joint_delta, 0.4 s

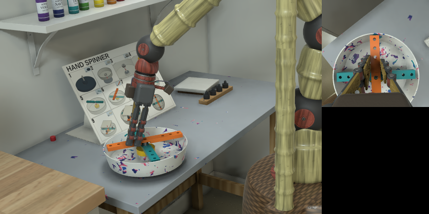R joints -28 -12 38 104 15 37 -46, 454 273 100, 14 25 -96, 89 -46 1, 25. Torso joints 25. Base. Camera -615 1110 703, 70 -63 -35, -69 -72 -8

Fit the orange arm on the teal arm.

R500504507501504488494475 B500500500
